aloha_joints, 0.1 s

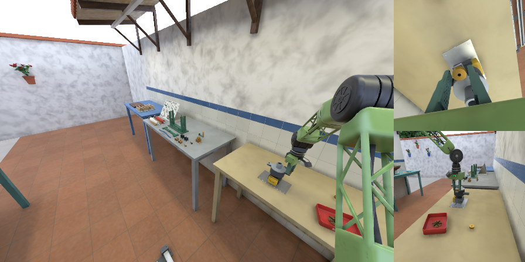R joints -8 40 95 0 45 -55, 890 123 130, 0 0 -100, -89 46 0, 34. Torso joints 587. Base. Camera 16 247 740, 74 51 -43, 57 -82 0
[-0.146, 0.703, 1.653, 0.006, 0.786, -0.951, 0.33, 0.587, 0.000, 0.000, 0.000]

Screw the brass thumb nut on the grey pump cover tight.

[-0.146, 0.704, 1.652, 0.005, 0.788, -1.318, 0.33, 0.587, 0.000, 0.000, 0.000]
